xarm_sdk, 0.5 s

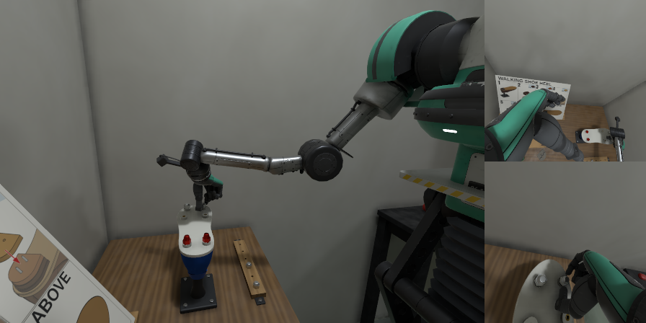R 467 -438 168, 0 0 -100, -47 -88 0, 14, tips 17 26 106, 17 67 108, 6 43 73, -10 40 64, -21 39 59. L 498 30 646, -4 -73 -68, -93 -22 29, 96, tips 15 12 123, 21 -106 124, 4 -106 125, -13 -107 122, -28 -104 102. Base. Camera 514 262 494, -23 -94 -24, -97 23 2
right.set_servo_cartesian([467.4, -438.5, 168.1, -179.8, 0.1, -28.1])
right.set_gripper_position(124)
right.move_thumb(16.7, 26.3, 106.2)
right.move_index(17.2, 67.2, 107.7)
right.move_middle(6.5, 43.5, 73.4)
right.move_ring(-9.5, 40.3, 63.5)
right.move_little(-21.3, 39.0, 58.8)
left.set_servo_cartesian([498.2, 30.2, 645.7, 156.7, -42.3, -60.2])
left.set_gripper_position(850)
left.move_thumb(15.0, 12.0, 123.1)
left.move_index(21.1, -105.6, 124.2)
left.move_middle(3.9, -106.2, 125.3)
left.move_ring(-12.6, -106.9, 121.5)
left.move_little(-28.1, -104.4, 102.2)
base.move(0.0, 0.0, 0.0)

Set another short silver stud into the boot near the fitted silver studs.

right.set_servo_cartesian([463.7, -435.4, 188.6, -179.8, 0.1, -25.6])
right.set_gripper_position(137)
right.move_thumb(16.7, 25.3, 106.2)
right.move_index(17.3, 67.3, 107.6)
right.move_middle(6.5, 43.4, 73.8)
right.move_ring(-9.5, 40.3, 65.5)
right.move_little(-21.3, 39.1, 59.6)
left.set_servo_cartesian([498.1, 30.2, 645.7, 156.7, -42.3, -60.2])
